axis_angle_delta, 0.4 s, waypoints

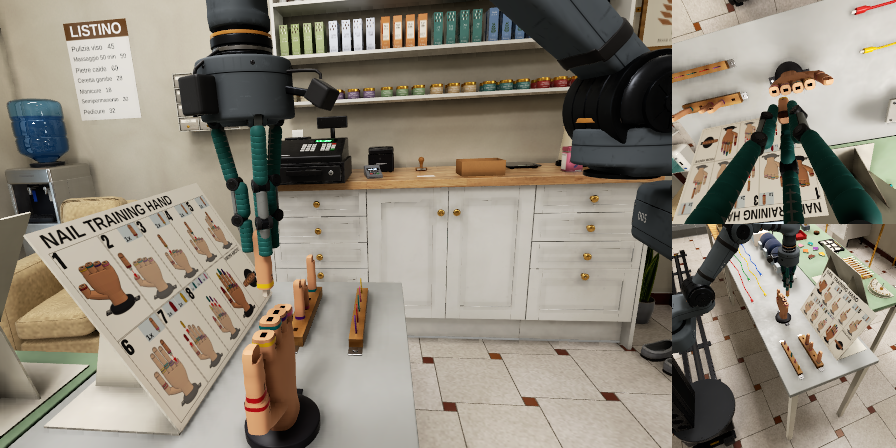R 621 182 1002, -1 0 -100, -63 77 0, 18. Base. Camera 409 575 1127, 28 -93 -24, -96 -28 -4

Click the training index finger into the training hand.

position: -1.8 5.3 -0.4; rotation: 0.78 -0.29 0.55 0.2; gripper: 0.9
base: 0.0 0.0 0.0
